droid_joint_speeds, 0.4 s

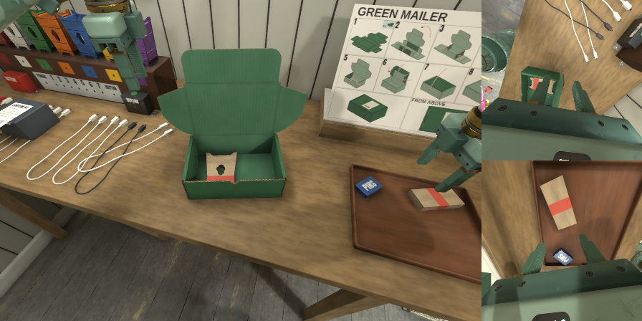R joints 50 67 -29 105 129 -136 -9, 445 -426 101, 0 2 -100, -100 6 0, 66. L joints 107 30 -76 69 146 -141 7, 582 216 251, 0 -1 -100, 100 3 0, 44. Torso joints 295. Base. Head 0 49. Camera 161 0 468, 66 0 -75, 0 -100 0

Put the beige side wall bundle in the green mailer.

[-0.52, 0.09, 0.46, -0.17, -0.25, 0.22, -0.77, 0.40, -0.01, 0.00, 0.00, 0.00, -0.01, 0.00, 0.00, 0.60, 0.002, 0.000, 0.000, 0.000, 0.00, 0.00]
